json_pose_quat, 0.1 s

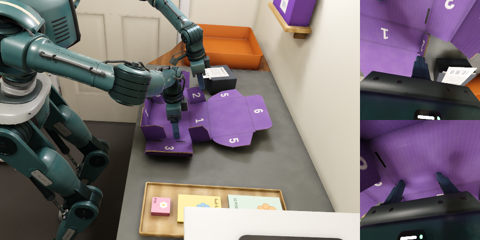R 478 -66 16, 15 -1 -99, 5 100 0, 82. L 576 94 91, 27 -3 -96, 5 100 -2, 0. Base. Camera 399 -955 738, 8 79 -61, 100 -5 7
{"right": {"position": [0.478, -0.066, 0.016], "rotation": [0.077, 0.027, 0.997, -0.001], "gripper": 0.082}, "left": {"position": [0.576, 0.094, 0.091], "rotation": [0.135, 0.022, 0.991, -0.011], "gripper": 0.000}, "base": [0.000, 0.000, 0.000]}

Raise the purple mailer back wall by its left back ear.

{"right": {"position": [0.477, -0.067, -0.002], "rotation": [0.076, 0.027, 0.997, 0.008]}, "left": {"position": [0.551, 0.095, 0.091], "rotation": [0.133, 0.022, 0.991, -0.007]}}
